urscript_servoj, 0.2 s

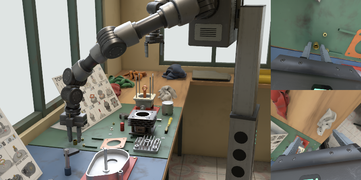R joints 106 40 -125 110 -63 3 7, 490 -310 1088, 0 0 -100, -50 -86 0, 110. L joints 67 35 -122 43 -43 16 -147, 546 495 830, 0 1 -100, -98 -21 0, 30. Torso joints 925. Base. Camera -261 1545 1435, 41 -87 -28, -90 -43 -1
servoj([1.8475, 0.6970, -2.1754, 1.9156, -1.1074, 0.0593, 0.1233]) # right
rq_move(0) # right
servoj([1.1665, 0.6145, -2.1337, 0.7500, -0.7538, 0.2765, -2.5740]) # left
rq_move(185) # left
set_torso([0.925])
set_base([0.000, 0.000, 0.0000])

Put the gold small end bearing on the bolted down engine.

servoj([1.1659, 0.6127, -2.1344, 0.7456, -0.7536, 0.2795, -2.5747]) # left
rq_move(217) # left
set_base([0.000, 0.000, -0.0002])
